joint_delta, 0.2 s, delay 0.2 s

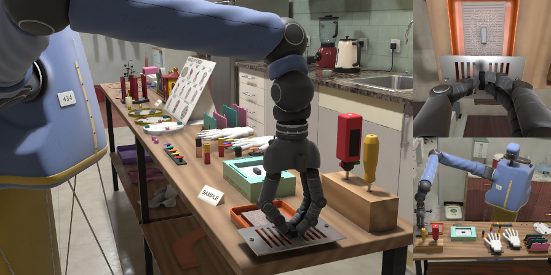R joints 118 41 -127 83 -75 23 98, 869 -418 902, 0 0 -100, 86 51 0, 9, tips 0 -17 176, 15 15 178, -15 16 178. Torso joints 553. Base. Camera 950 -1260 1300, -27 93 -25, 96 27 -4

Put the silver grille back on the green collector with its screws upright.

R505499502499494503498491t500515494i500490496m500489496 B500500500
